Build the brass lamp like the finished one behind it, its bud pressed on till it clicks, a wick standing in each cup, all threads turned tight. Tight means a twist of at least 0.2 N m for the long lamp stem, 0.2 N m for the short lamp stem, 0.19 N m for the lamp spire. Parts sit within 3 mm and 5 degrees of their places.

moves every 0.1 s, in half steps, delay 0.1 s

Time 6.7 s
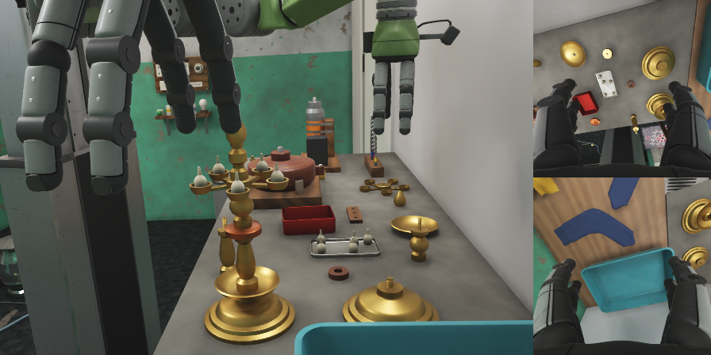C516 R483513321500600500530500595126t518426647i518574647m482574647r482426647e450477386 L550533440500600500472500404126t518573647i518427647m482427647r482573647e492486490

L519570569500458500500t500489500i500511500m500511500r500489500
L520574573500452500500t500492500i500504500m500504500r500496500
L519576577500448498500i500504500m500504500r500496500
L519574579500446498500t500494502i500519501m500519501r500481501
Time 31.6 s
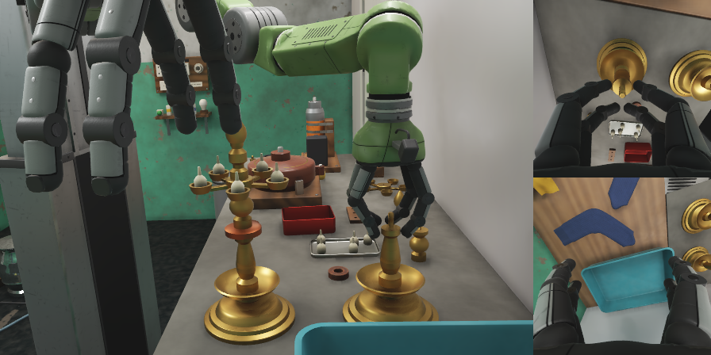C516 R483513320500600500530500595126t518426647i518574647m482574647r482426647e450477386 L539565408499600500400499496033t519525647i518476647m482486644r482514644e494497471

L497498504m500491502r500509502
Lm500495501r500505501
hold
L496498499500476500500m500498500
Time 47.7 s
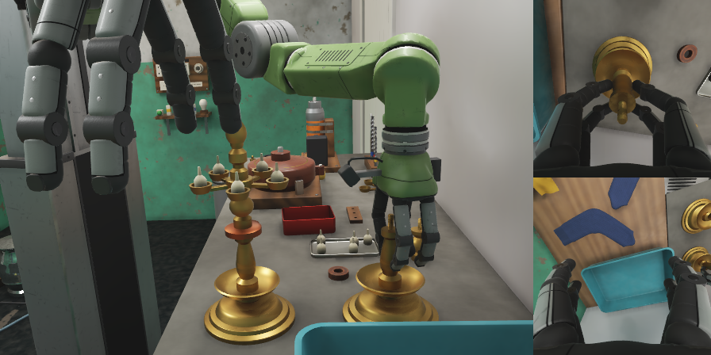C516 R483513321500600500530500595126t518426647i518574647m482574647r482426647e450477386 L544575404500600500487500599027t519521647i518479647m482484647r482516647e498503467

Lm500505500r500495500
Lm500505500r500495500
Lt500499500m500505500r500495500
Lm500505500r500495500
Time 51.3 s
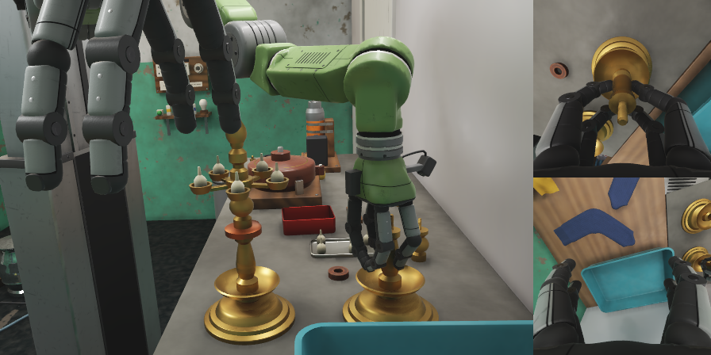C516 R483513321500600500530500595126t518426647i518574647m482574647r482426647e451477386 L535575402501600500541500409020t518517645i518481645m482496645r482504644e493503467

hold
hold
L497506504498502502500
L496512507498508502500
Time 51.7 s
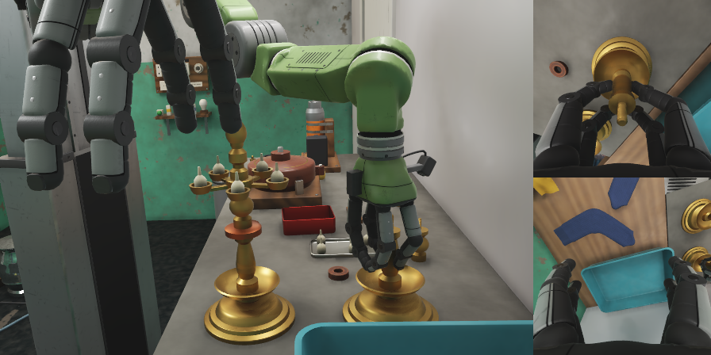C516 R483513321500600500530500595126t518426647i518574647m482574647r482426647e450477386 L535575402501600500541500409020t518517645i518481645m482496645r482504644e494503467

L494514509500514502500
L494516509500520502500
L494518511500524502500
L494516511502524502500
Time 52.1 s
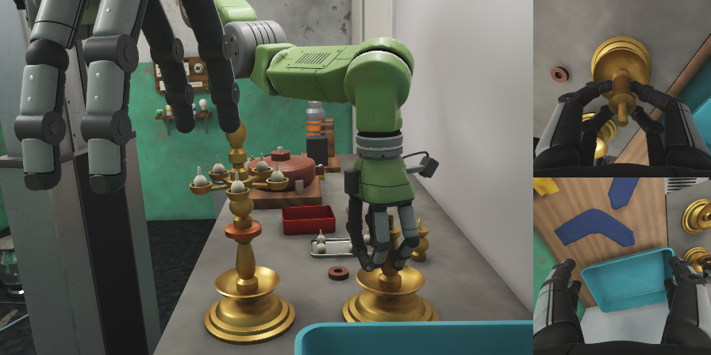C516 R483513321500600500530500595126t518426647i518574647m482574647r482426647e450477386 L535576402501600499531499405020t518517645i518481645m482496645r482504644e493503467

L500500500500494500500
hold
hold
hold
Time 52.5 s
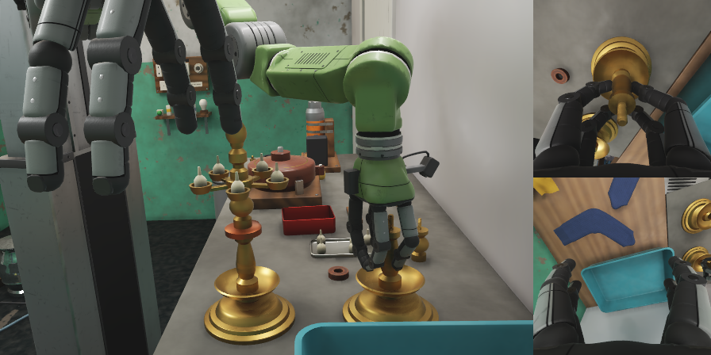C516 R483513320500600500530500595126t518426647i518574647m482574647r482426647e451477386 L535575402501600499531499405020t517517645i518481645m482496645r482504644e493503467

hold
L499506506500504502500
L496512507502508502500
L496514509502514502500
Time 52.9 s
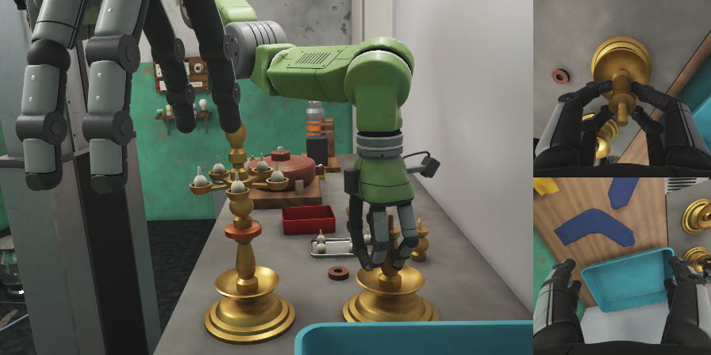C516 R483513321500600500530500595126t518426647i518574647m482574647r482426647e450477386 L535575402500600499529499404020t518517645i518481645m482496645r482504644e493503468

L496516511500520502500
L496518511500524502500
L496518511502524502500
L496516509502518502500
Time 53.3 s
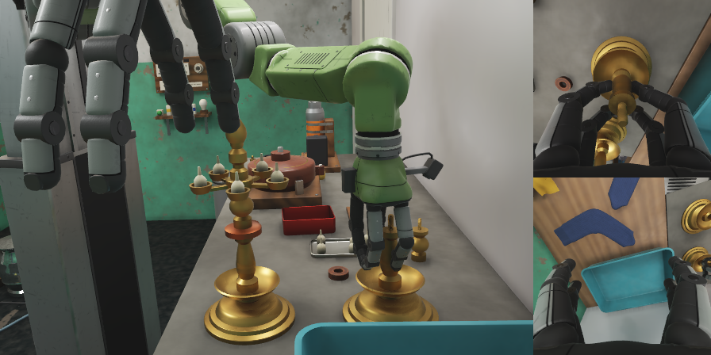C516 R483513321500600500530500595126t518426647i518574647m482574647r482426647e450477386 L535576403501600499515499401020t518517644i518481644m482496645r482504644e493503468

L496516509502512502500
L496516509502510502500
L496516509500510502500
L496516509500510502500
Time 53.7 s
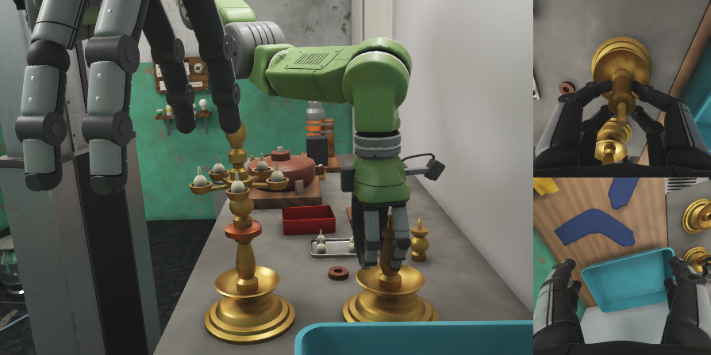C516 R483513321500600500530500595126t518426647i518574647m482574647r482426647e451477386 L535576403501600499507499400020t519517644i518481644m482496645r482504644e493503468

L498516510501510504500
L498516510501510504500
L496516509502510502500
L496516509502510502500
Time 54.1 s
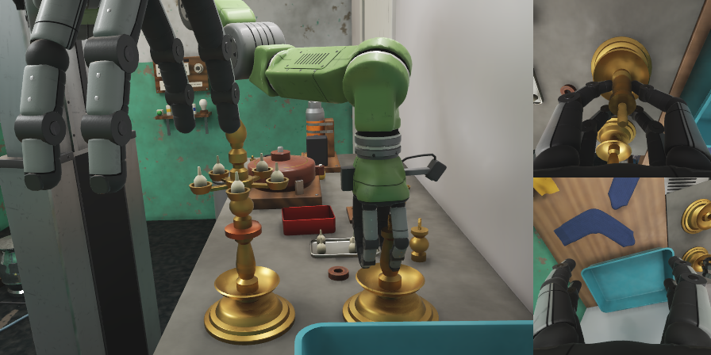C516 R483513321500600500530500595126t518426647i518574647m482574647r482426647e451477386 L535576404501600499502499400020t519517644i518481644m482496645r482504644e493504469

L496516509502510502500
L496516509502510502500
L496516509502510502500
L496516509502516502500
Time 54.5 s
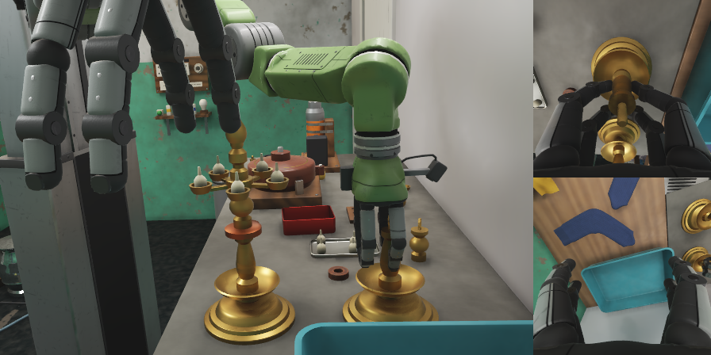C516 R483513321500600500530500595126t518426647i518574647m482574647r482426647e451477386 L535576404501600499495499400020t518517644i518481644m482496645r482504644e493504469

L498516512502520502500
L498516512501524504500
L498516512501524504500
hold
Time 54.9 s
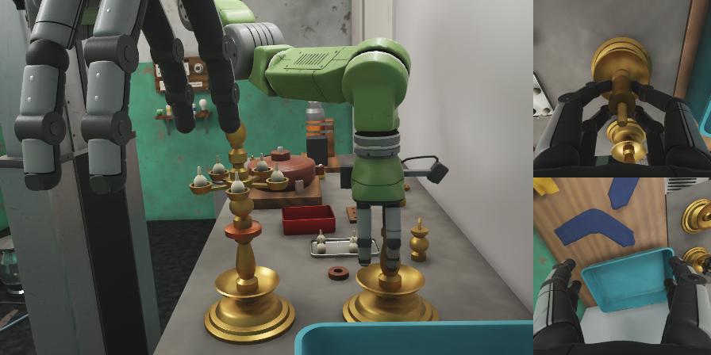C516 R483513321500600500530500595126t518426647i518574647m482574647r482426647e451477386 L535576404501600499481499402020t519517644i518481644m482496645r482504644e493504469

L496516509502506502500
hold
hold
L500500502500500500500
hold
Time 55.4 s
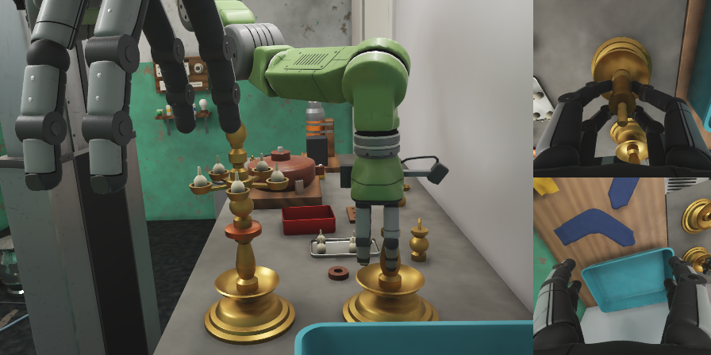C516 R483513321500600500530500595126t518426647i518574647m482574647r482426647e451477386 L535576405501600499478499403020t519517644i518481644m482496645r482504644e493504470

hold
hold
L498498502500500500500
hold
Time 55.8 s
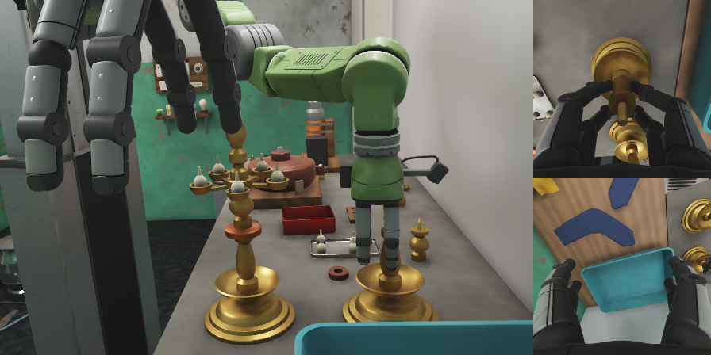C516 R483513321500600500530500595126t518426647i518574647m482574647r482426647e450477386 L535575405501600499479499402020t519517644i518481645m482496645r482504644e492504470

Lm500549445r500451445
Li500556451r500451446
Lm500547445r500453446
Lt500476489i500535482m500530478r500470478
Lt500499500i500501500m500497500r500503500
Lt500501500i500500501m500495501r500505501
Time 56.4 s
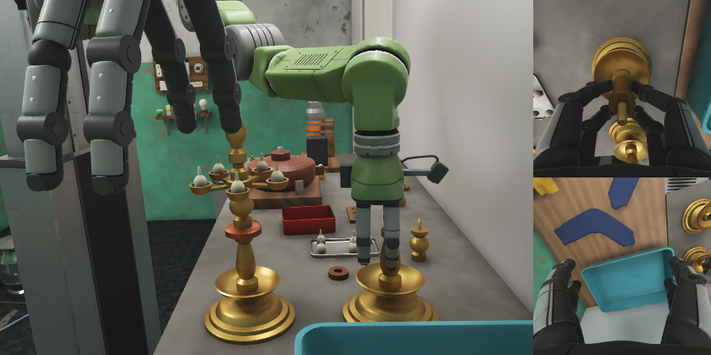C516 R483513320500600500530500595126t518426647i518574647m482574647r482426647e450477386 L535575404501600499480499402020t519517645i518481645m482496644r482504644e492504470

Lt499501499i500499499m500494500r500505500
Lt500502499i500500499r500505500
Lt500502500i500499499m500497500
Lt500510501i500492500m500487501r500513501
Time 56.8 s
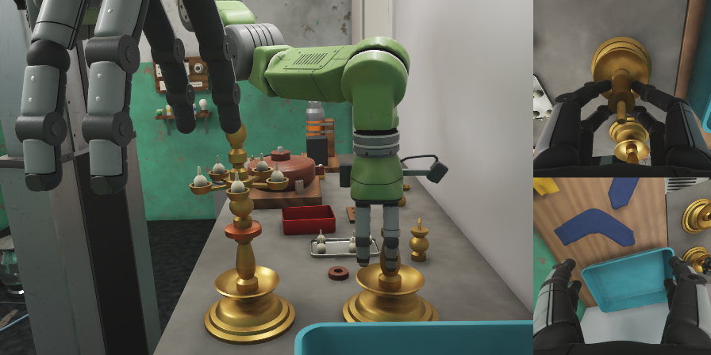C516 R483513320500600500530500595126t518426647i518574647m482574647r482426647e450477386 L535575404501600499479499402025t519520645i518478645m482490645r482510645e492504470

Li500490502m500482502r500517502
Lt500507501i500491501
L499498504t500501501i500498501
Lt500498501i500502500
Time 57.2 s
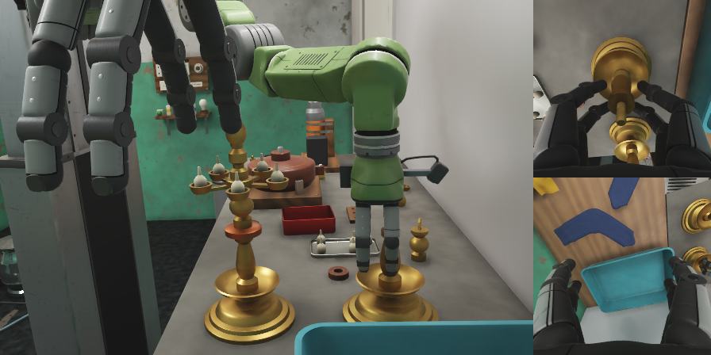C516 R483513320500600500530500595126t518426647i518574647m482574647r482426647e450477386 L535575404501600499479499402043t519529646i518470646m482475646r482524646e492504470

Li500504500m500499500
L499488504500504502500
L498470508502504502500
L496446507m500501500r500499500
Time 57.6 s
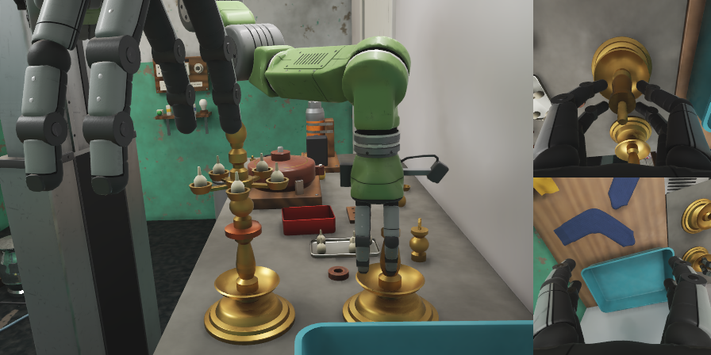C516 R483513320500600500530500595126t518426647i518574647m482574647r482426647e450477386 L535575405500600499477499403039t519527646i518472646m482472647r482528647e492504470

L496422507
L486414518500496500500t500506500i500494500m500495500r500506500
L472426537500490500500t500507500m500493500r500507500
L455448560502484502500i500494500m500494500
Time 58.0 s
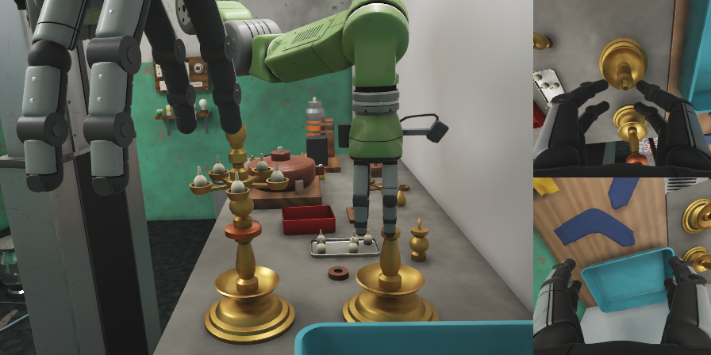C516 R483513320500600500530500595126t518426647i518574647m482574647r482426647e450477386 L534560407500600499478499402040t519528646i518472646m482472647r482528647e491502472

L441472580502480502500
L437492591502476502500
L437506598502472500500
L441518598502470500500
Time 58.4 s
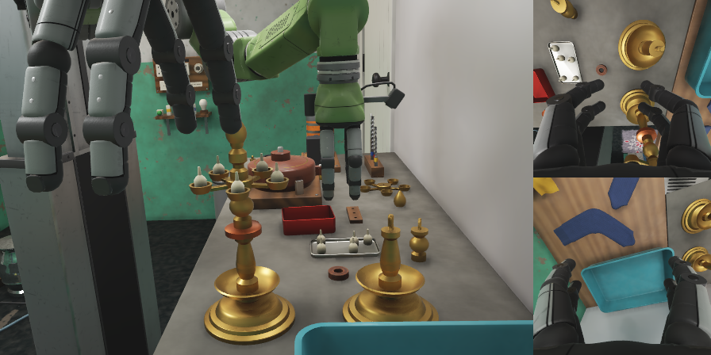C516 R483513320500600500530500595126t518426647i518574647m482574647r482426647e450477386 L523552422500600498492498400051t519534646i518466646m482467647r482534647e481507486

L446526597502468502500
L448532596504468503500
L448536598504468503500
L450538598502466500500
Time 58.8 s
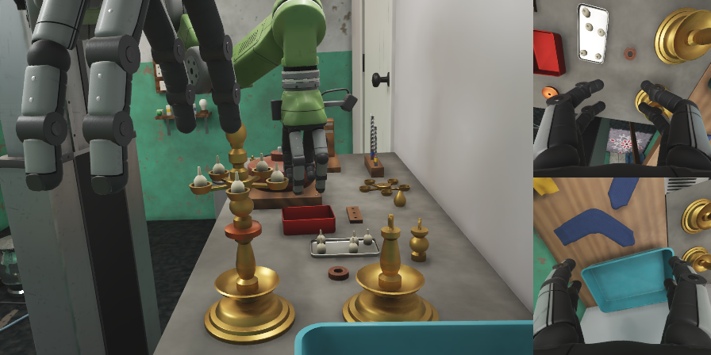C516 R483513321500600500530500595126t518426647i518574647m482574647r482426647e451477386 L511557443500600499515499401051t519534646i518466646m482466647r482534647e469513506

L450538598502466500500
L450540598502468500500
L452542596502468500500
L452542594502470500500
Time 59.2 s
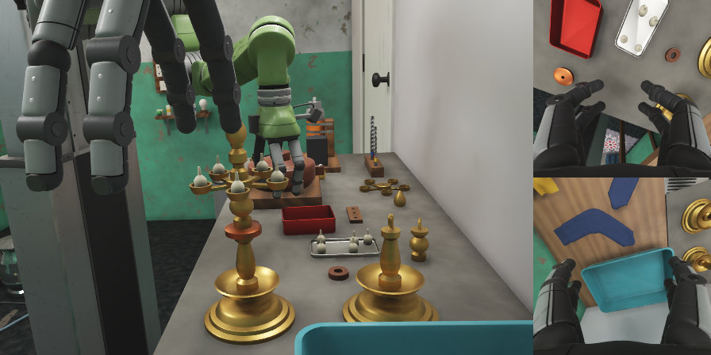C516 R483513321500600500530500595126t518426647i518574647m482574647r482426647e451477386 L501565464500600499539499408051t519534646i518466646m482466647r482534647e455515525

L453542592500472500500
L455546591500474500500
L458550585500476500500
L463552572502480500500
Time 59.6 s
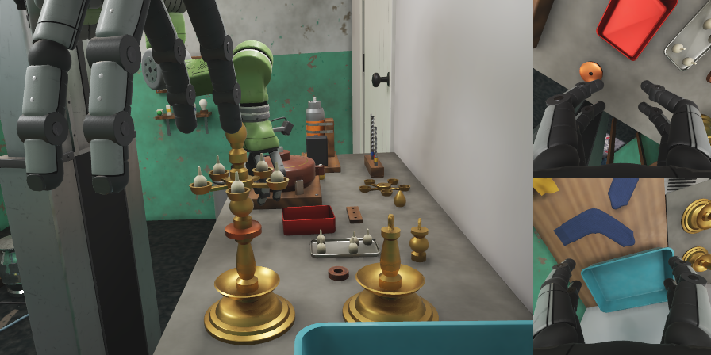C516 R483513321500600500530500595126t518426647i518574647m482574647r482426647e451477386 L491575484500600499558499419051t519534646i518466646m482466647r482534647e438511541

L470550557502484500500
L480546539500490500500
L492540521500494500500
L498528510
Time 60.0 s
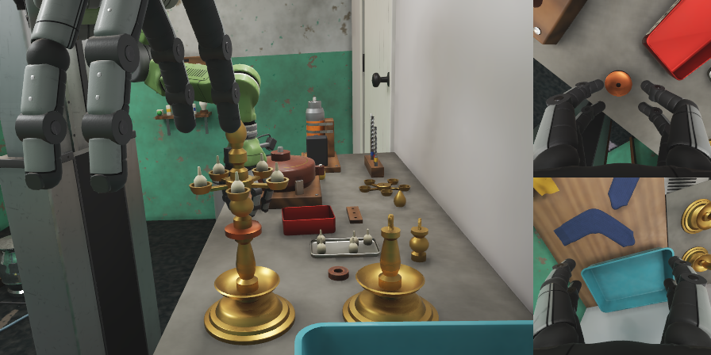C516 R483513321500600500530500595126t518426647i518574647m482574647r482426647e451477386 L484586496499600499568500427051t519534646i518466646m482466647r482534647e425506543

L499516504
hold
L500502502
hold
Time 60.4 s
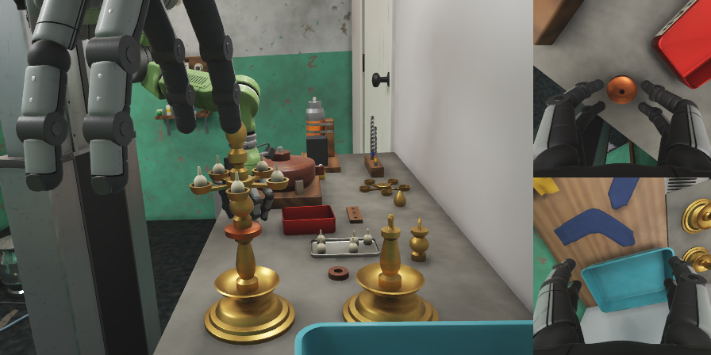C516 R483513321500600500530500595126t518426647i518574647m482574647r482426647e451477386 L484590498499600500569500427051t519534646i518466646m482466647r482534647e425507542

hold
hold
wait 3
L498510500
L498522500500500498500
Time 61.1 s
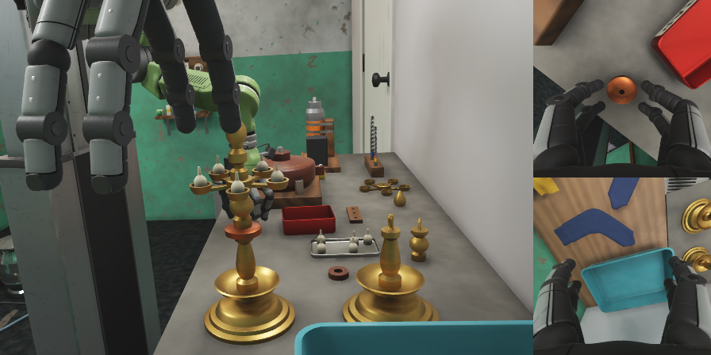C516 R483513321500600500530500595126t518426647i518574647m482574647r482426647e451477386 L484590498500600500569500427051t519534646i518466646m482466647r482534647e425507542

L498524500
L500520500
L500512502
hold
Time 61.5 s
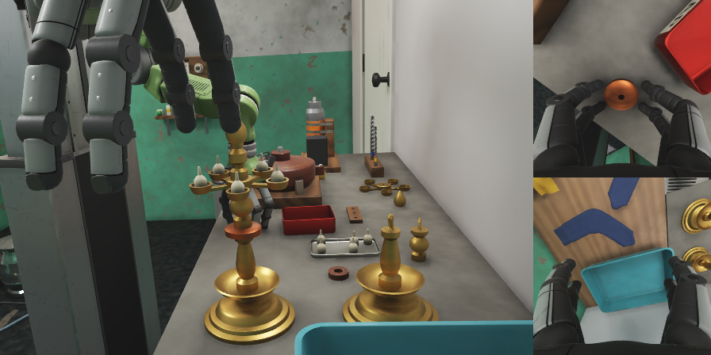C516 R483513321500600500530500595126t518426647i518574647m482574647r482426647e451477386 L484595497500600500569500427051t519534646i518466646m482466646r482534646e426508543

hold
Lt500497500i500502500m500502500r500497500
Lt500492500i500508500m500508500r500492500
Lt500488500i500512500m500512500r500488500
Li500511500m500512500r500489500
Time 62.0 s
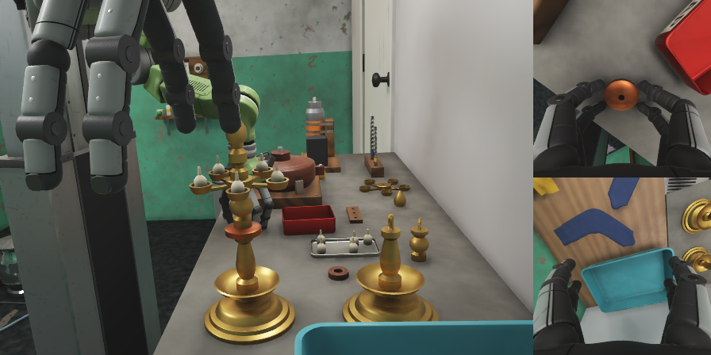C516 R483513321500600500530500595126t518426647i518574647m482574647r482426647e451477386 L484595497500600500569500427043t519529647i518470646m482469646r482531647e426508542

Lt500497499i500505499m500505499r500494499
L500504502t500493497i500511497m500511497r500491497
Lt500487495i500519494m500518494r500484494
Li500519494m500519494r500483494
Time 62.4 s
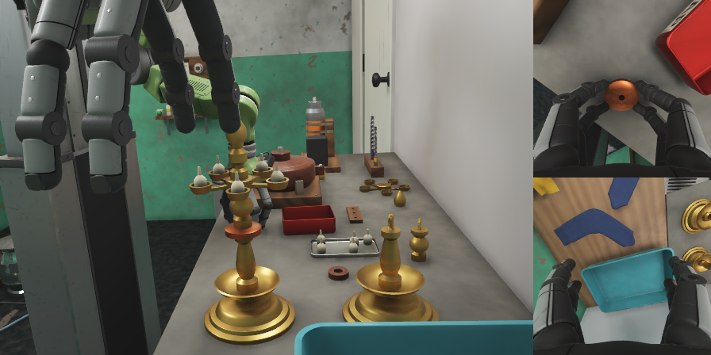C516 R483513321500600500530500595126t518426647i518574647m482574647r482426647e451477386 L484595497500600500569500427034t519525646i518474646m482474646r482525646e426508542

hold
hold
L502488500
L502470498498498500500
L506450489500494500500
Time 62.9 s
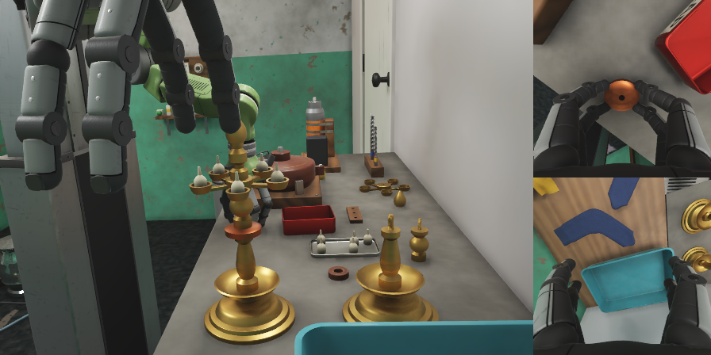C516 R483513321500600500530500595126t518426647i518574647m482574647r482426647e451477386 L484594497500600500569500428033t519524646i518475646m482475646r482524646e426508543

L513432476500488500500
L527426458500482500500e539518500
L536428444500478500500e557530483
L544430431500476500500e570536465
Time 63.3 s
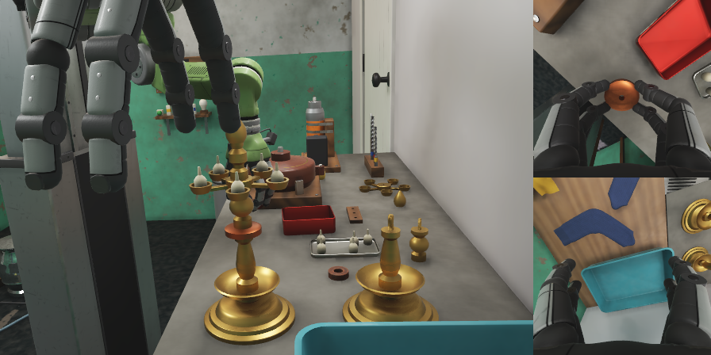C516 R483513321500600500530500595126t518426647i518574647m482574647r482426647e451477386 L488580491500600500576500435033t519524646i518475646m482475646r482524646e430509544

L548436426500474500500
L548442424500472500500
L548446422500470502500
L549450420500470502500
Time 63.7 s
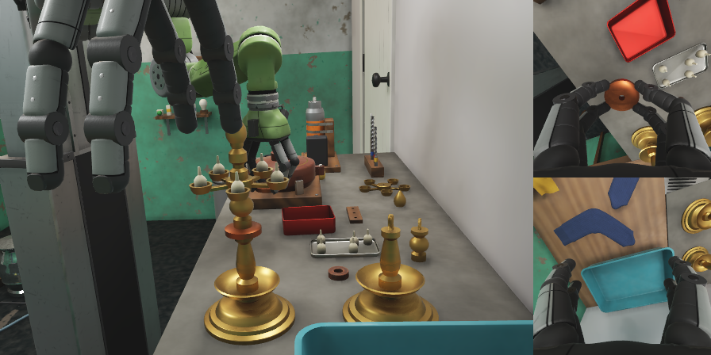C516 R483513321500600500530500595126t518426647i518574647m482574647r482426647e451477386 L498566474501600500588500452033t519524646i518475646m482475646r482524646e446515534

L549452420500468500500
L551454420498468500500
L551458420498468500500
L551462418498468500500
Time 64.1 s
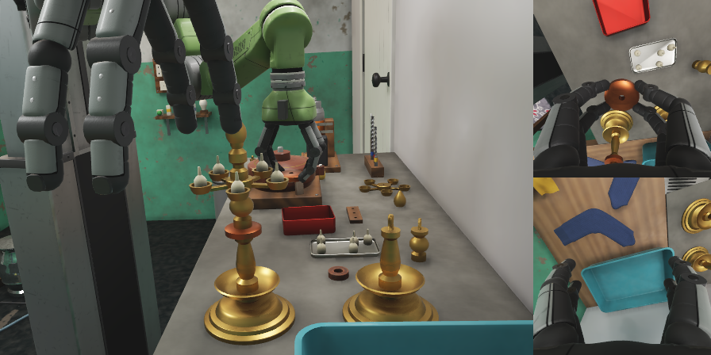C516 R483513320500600500530500595126t518426647i518574647m482574647r482426647e451477386 L509556456500600500597500475033t519524646i518475646m482475646r482524646e462517516

L552462417498468500500
L552464417500468500500
L552468417500468498500
L552472417498470498500
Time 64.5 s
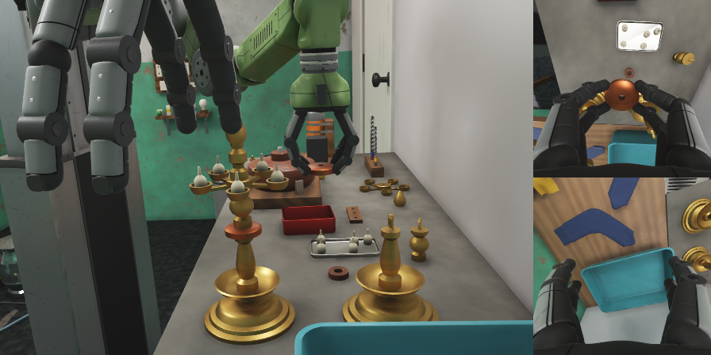C516 R483513320500600500530500595126t518426647i518574647m482574647r482426647e451477386 L521549437500600501600500499033t519524646i518475646m482475646r482524646e476513497

L552476417498472500500
L549482418498474500500
L546488422498476498500
L541500431496480497500
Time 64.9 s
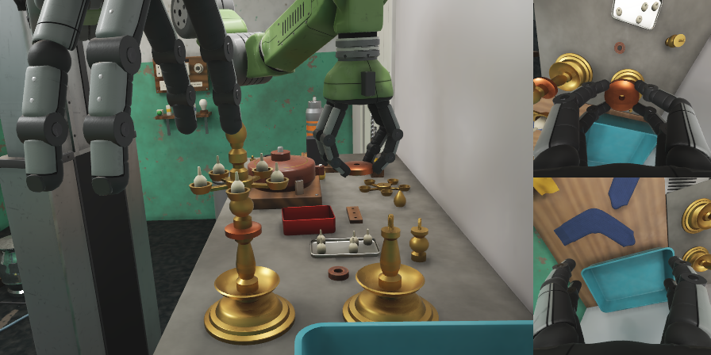C516 R483513320500600500530500595126t518426647i518574647m482574647r482426647e450477386 L532545418499600501598500520033t519524646i518475646m482475646r482524646e488507479

L534510442496484497500
L525522458498488500500
L516530471498490500500
L507532485
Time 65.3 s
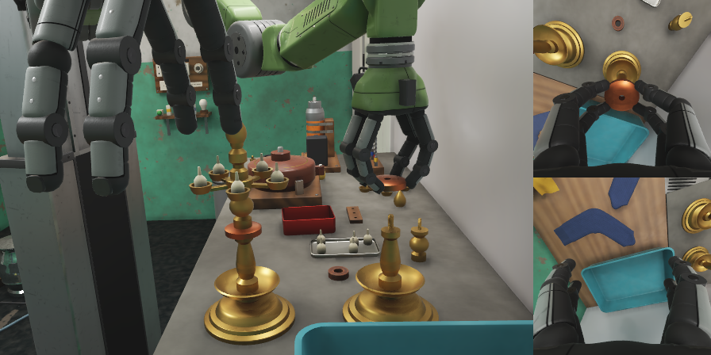C516 R483513320500600500530500595126t518426647i518574647m482574647r482426647e450477386 L539548406499600501595500532033t519524646i518475646m482475646r482524646e496503468

L501526496496496497500
L499520504
L499510506
L499504504
